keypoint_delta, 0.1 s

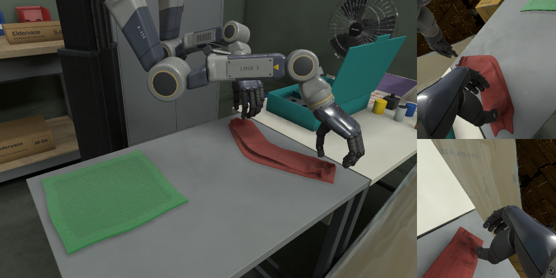R 316 380 607, 0 100 0, 90 0 -43, 42, tips 15 18 124, 20 75 125, 4 75 125, -12 76 122, -28 78 109. L 113 376 849, 0 100 0, -32 0 95, 49, tips 15 -14 124, 21 -78 125, 4 -79 126, -13 -79 121, -27 -81 109. Base. Camera 1262, 2 49 87, 100 -3 0

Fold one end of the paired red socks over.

R491488500504499499496499503t500500500i500500500m500501500r500500500l500500500 L495490496497500493504500505t500500501i500500500m500500500r500500500l499500500
